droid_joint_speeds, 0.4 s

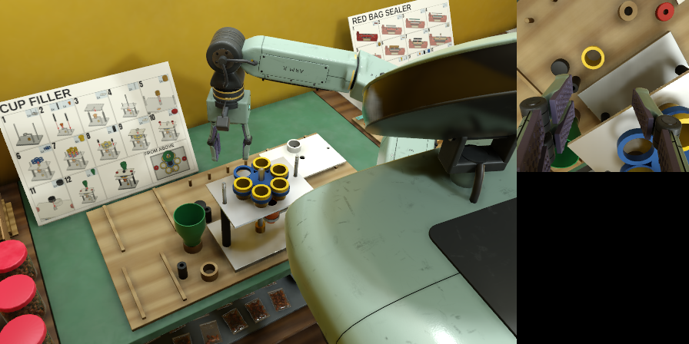R joints 46 113 -77 103 -64 97 -90, 678 79 194, -1 -1 -100, -49 -87 1, 54. Torso joints 617. Base. Camera -91 338 864, 68 -29 -67, -38 -93 2

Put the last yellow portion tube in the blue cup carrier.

[-0.07, -0.19, -0.31, 0.13, -0.26, -0.28, 1.16, 0.55, -0.001, 0.000, 0.000, 0.000]
